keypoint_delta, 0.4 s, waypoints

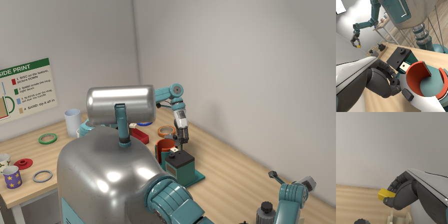R 393 930 1124, -12 76 64, 91 -17 37, 19, tips 16 29 124, 20 63 125, 4 62 125. L 10 1009 1609, 0 100 1, -35 -1 94, 21, tips 16 -28 124, 24 -64 125, 7 -64 125. Base. Camera 1172, -2 47 88, 100 5 0

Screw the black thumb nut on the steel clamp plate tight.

R500500500514498505487503494t499516495i500491498m500494498 L502500500473500487523500513t501503500i500496500m500496500
